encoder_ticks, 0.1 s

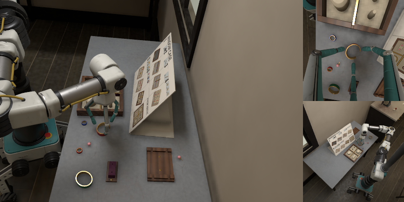R joints 102 104 -98 120 -92 90 -127, 321 -453 858, 0 0 -100, 80 -59 0, 67, tips 0 -40 199, 34 19 199, -35 20 199. Torso joints 280. Base. Camera 124 -1174 1707, 36 64 -68, 92 -38 12
3208,3228,935,3417,998,3067,606,67,0,-40,199,34,19,199,-35,20,199,280,0,0,2048

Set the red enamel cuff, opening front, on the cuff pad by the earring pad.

3193,3227,917,3417,985,3037,614,67,0,-40,199,34,20,199,-35,20,199,280,0,0,2048
